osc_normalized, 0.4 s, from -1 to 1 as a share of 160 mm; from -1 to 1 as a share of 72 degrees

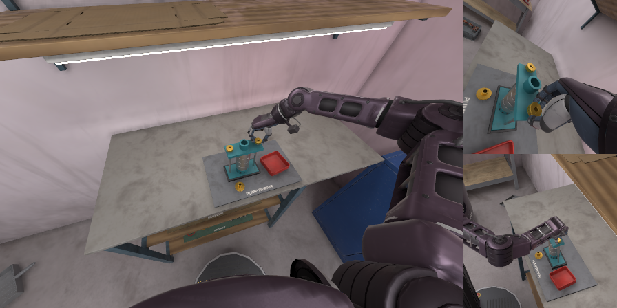R 513 -160 1094, 0 0 -100, 38 93 0, 22, tips 14 21 104, 21 56 106, 5 55 105, -9 35 48, -19 35 43. Base. Head -7 52. Camera 127 -11 1515, 62 -7 -78, -12 -99 0

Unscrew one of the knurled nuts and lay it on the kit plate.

[-0.003, -0.004, -0.004, -0.007, 0.002, -0.377, 0.26, 0.001, -0.031, 0.002, -0.003, 0.039, 0.004, 0.001, 0.038, 0.005, 0.000, 0.000, 0.000, 0.000, 0.000, 0.000, 0.000, 0.000, 0.000, 0.000, 0.000]
